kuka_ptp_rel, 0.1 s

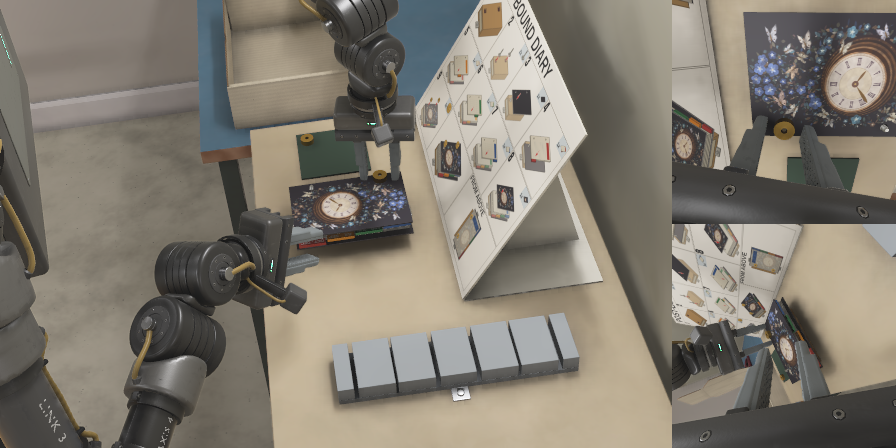R joints 5 27 -50 132 4 -59 -74, 425 -57 141, 70 50 -52, -35 -40 -85, 25. L joints 91 8 -128 75 -53 9 -131, 573 132 69, 0 0 -100, -93 38 0, 35. Torso joints 835. Base. Camera 279 -1019 1100, 14 71 -69, 96 -27 -9

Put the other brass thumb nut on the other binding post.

R: PTP_REL {A1 -0.02, A2 -0.08, A3 0.00, A4 0.00, A5 0.05, A6 -0.06, A7 -0.11}
L: PTP_REL {A1 0.44, A2 1.35, A3 0.39, A4 1.68, A5 -0.36, A6 -0.64, A7 1.43}
